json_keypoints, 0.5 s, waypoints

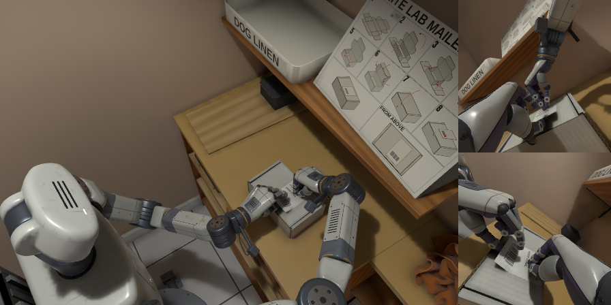R 636 -49 890, -9 18 -98, 9 98 17, 0, tips 16 44 123, 21 52 126, 4 47 124, -13 51 122, -27 53 109. L 571 -40 904, 75 -1 -66, -66 -4 -75, 16, tips 16 -23 124, 16 -66 125, 7 -42 71, -10 -40 62, -22 -40 57. Base. Camera 189 -404 1894, 30 50 -81, 79 -60 -8
{"right": {"points": [646.6, -70.5, 1007.8, 635.0, -58.5, 888.5, 636.8, -38.8, 892.0], "thumb": [16.0, 43.9, 123.2], "index": [21.0, 51.7, 126.0], "middle": [3.7, 47.3, 123.5], "ring": [-12.7, 50.9, 121.7], "little": [-27.0, 52.9, 109.4]}, "left": {"points": [480.0, -38.1, 982.3, 558.8, -40.6, 890.1, 582.3, -39.1, 917.2], "thumb": [16.0, -23.1, 124.1], "index": [15.6, -66.1, 125.2], "middle": [6.8, -42.1, 70.6], "ring": [-9.7, -39.6, 62.4], "little": [-21.7, -39.7, 57.0]}, "base": [0.0, 0.0, 0.000]}

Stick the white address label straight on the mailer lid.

{"right": {"points": [647.5, -71.4, 996.7, 635.7, -60.1, 877.4, 637.5, -40.4, 880.7], "thumb": [16.2, 54.2, 119.5], "index": [20.0, 42.0, 122.7], "middle": [3.8, 46.8, 123.5], "ring": [-12.7, 51.7, 121.7], "little": [-27.1, 52.8, 109.4]}, "left": {"points": [460.3, -37.3, 995.9, 523.7, -40.6, 892.2, 553.2, -39.0, 917.5], "thumb": [15.5, -23.4, 124.3], "index": [15.4, -69.4, 124.8], "middle": [5.7, -43.4, 73.5], "ring": [-9.9, -40.5, 65.6], "little": [-21.7, -39.7, 59.0]}}
